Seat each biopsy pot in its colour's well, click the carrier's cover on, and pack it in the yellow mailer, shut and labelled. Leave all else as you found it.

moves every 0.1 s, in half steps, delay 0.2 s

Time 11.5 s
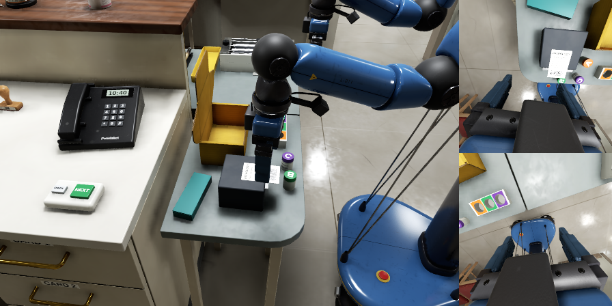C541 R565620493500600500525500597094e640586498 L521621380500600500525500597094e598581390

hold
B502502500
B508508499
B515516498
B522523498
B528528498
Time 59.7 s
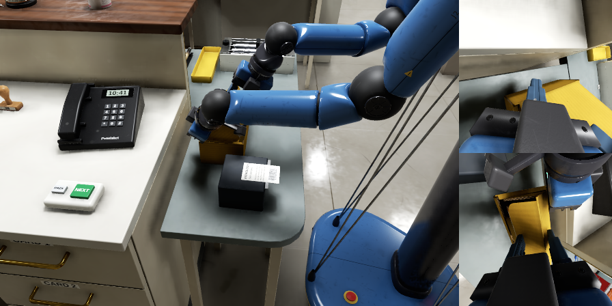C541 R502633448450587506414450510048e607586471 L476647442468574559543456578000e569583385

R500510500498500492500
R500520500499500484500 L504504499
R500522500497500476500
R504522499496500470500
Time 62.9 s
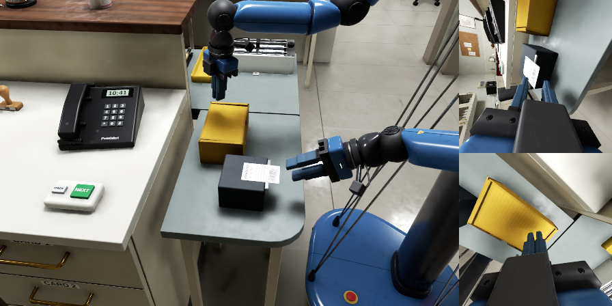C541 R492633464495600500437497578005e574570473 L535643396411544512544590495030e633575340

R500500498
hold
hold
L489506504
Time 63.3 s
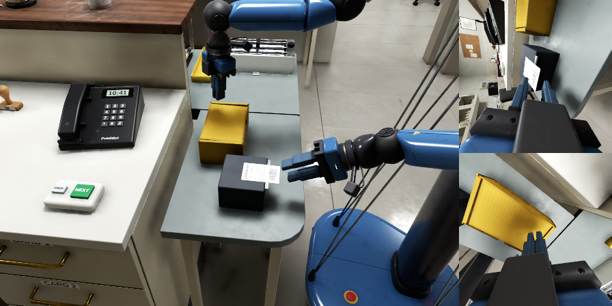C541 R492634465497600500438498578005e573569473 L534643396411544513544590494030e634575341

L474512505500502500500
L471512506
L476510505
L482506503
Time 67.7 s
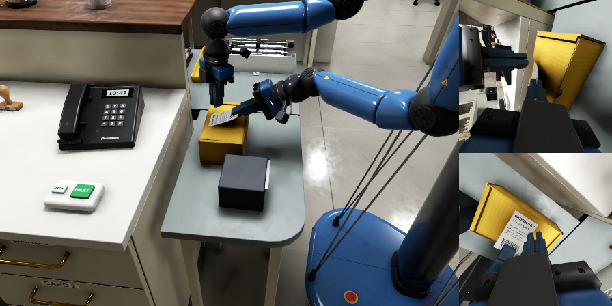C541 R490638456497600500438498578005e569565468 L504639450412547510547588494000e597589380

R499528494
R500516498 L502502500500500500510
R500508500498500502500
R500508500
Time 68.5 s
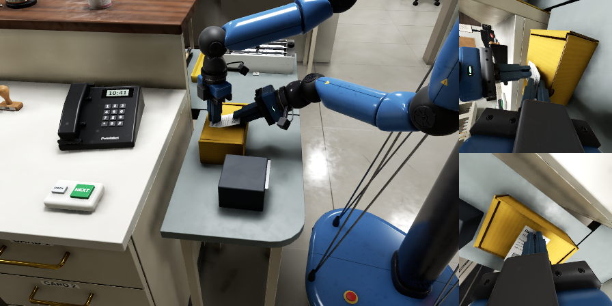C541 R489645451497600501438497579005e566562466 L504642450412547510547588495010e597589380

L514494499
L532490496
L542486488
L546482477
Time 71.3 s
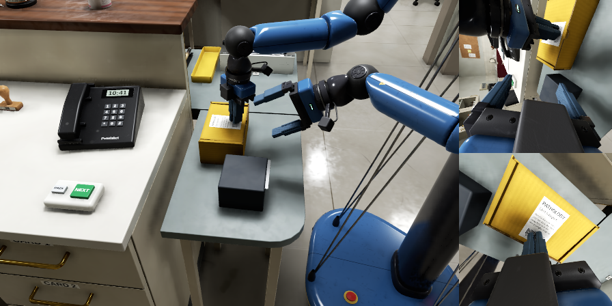C541 R504641451492600502438494578013e587578469 L522622421412547510547588494094e617583350

R535440577508500521540
R538448582510500518540
R534460571509500515540
R524470552508500511529
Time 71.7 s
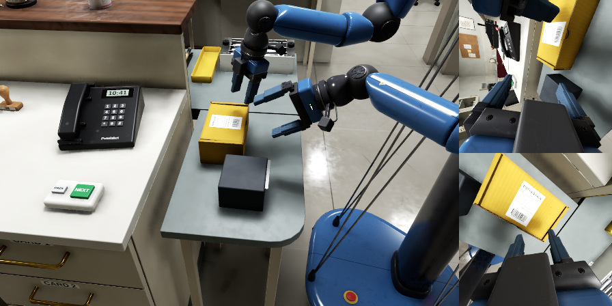C541 R511628466478597508440480578065e602585474 L522622421412547510547588494094e617583350

R515482534505500507500
R508490519
R504494509
R501498504
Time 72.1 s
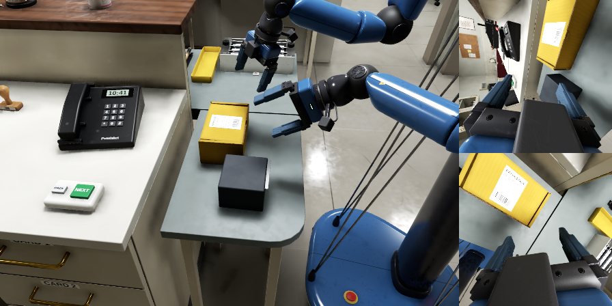C541 R515624473472595511441474577094e609586476 L522622421412547510547588494094e617583350

hold
hold
hold
hold
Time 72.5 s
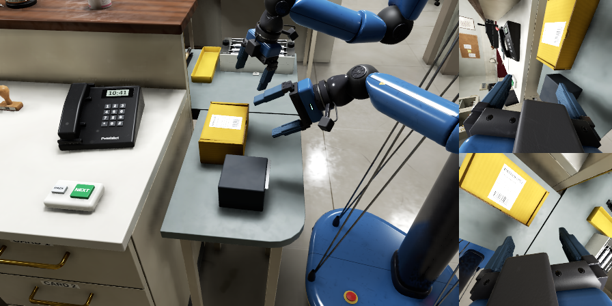C541 R515623474472595511441474577094e609586477 L522622421412547510547588494094e617583350

hold
hold
hold
hold
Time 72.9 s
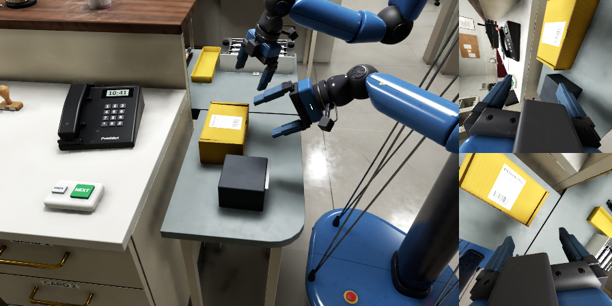C541 R515623474472595511441474577094e609586477 L522622421412547510547588494094e617583350

hold
hold
hold
hold
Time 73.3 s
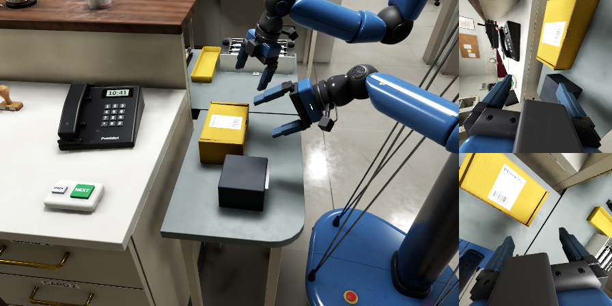C541 R515623474472595511441474577094e609586477 L522622421412547510547588494094e617583350

done
